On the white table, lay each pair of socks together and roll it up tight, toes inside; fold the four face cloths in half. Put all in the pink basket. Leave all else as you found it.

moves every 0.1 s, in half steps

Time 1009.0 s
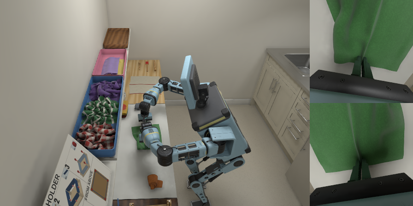C538 R482834596500600500402500480005e522769661 L487833539500600500600500509005e517769469

R500490500 L498488499500502500500
R498478499 L499478497
R500468500499500502500 L501468498
R502466501 L500466500
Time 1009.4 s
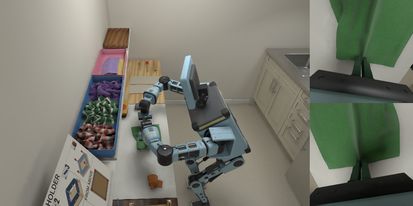C538 R482828596500600500402500480005e522767662 L487827539500600500600500508005e517767468

R502466501501502503500 L500466500501500503500
R500466500501504503500 L500466500
R501466498501506503500 L500466500500502504500
R503466499498504504500 L500466500
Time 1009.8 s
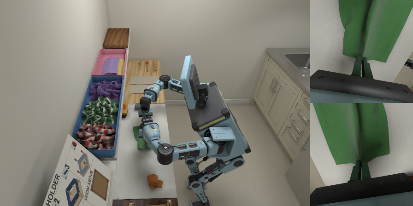C538 R482821595497600500401497483005e523764663 L487820539497600500600503507005e517763467

R502466501498504504500 L500466500
R502466501501504503500 L500466500499500502500
R503466499501504503500 L500466500500502504500e502472496
R503466499500504504500e503478504 L503468499500502504500e503476495
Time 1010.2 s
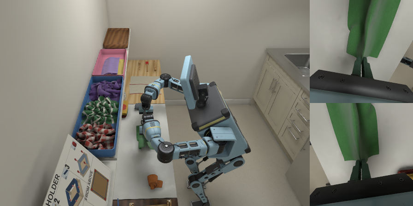C538 R483814595495600500401495486005e524761664 L487813539495600500600505506005e518759467

R504466502500506504500 L501466498500500504500e503480495
R502466501 L500466500500500504500
R503466499500504504500 L500466500500500504500
R504468500499504506500 L503468499499500506500
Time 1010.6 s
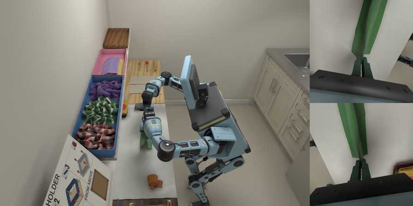C538 R484806596491600500401491489005e525757665 L487805539491600500599509506005e518755466

R504466500499504506500 L503466499499502506500
R504464500499504506500 L502466501498502508500
R504466500501504507500 L501468498499502506500
R502468501500504509500 L501466498501500507500
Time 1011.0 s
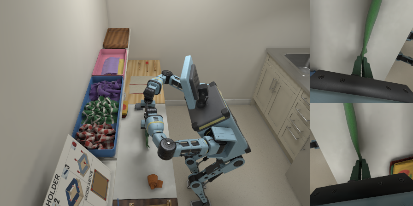C538 R485800596487599500401487492005e526754666 L488799539487599499599513505005e519751466

R503466499498504508500 L503466499501500507500
R504466500499504506500 L502466501500502509500
R504468500499502506500 L502468501498502508500
R503474499499502506500 L503474499499500506500e504478500
